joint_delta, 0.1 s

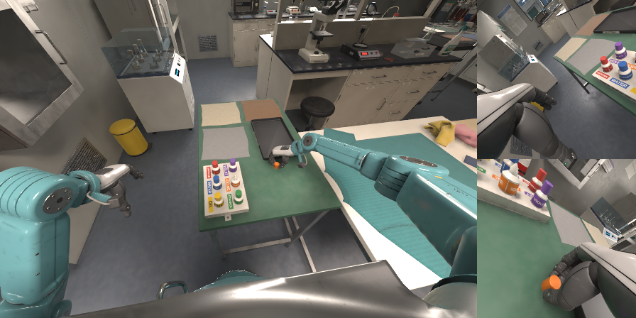R joints 59 38 -77 56 100 -37 -46, 568 -261 819, 0 0 -100, 68 73 0, 17, tips 15 31 124, 21 64 125, 4 61 125. L joints 12 26 -3 144 22 -110 24, 379 254 1020, 0 0 -100, -100 0 0, 96, tips 15 12 123, 21 -106 124, 4 -106 125. Torso joints 375. Base. Head -8 50. Camera 123 -11 1427, 64 -9 -77, -14 -99 0

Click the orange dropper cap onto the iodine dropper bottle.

R500500500500500500500485t500505499i500496499m500498499 E499500
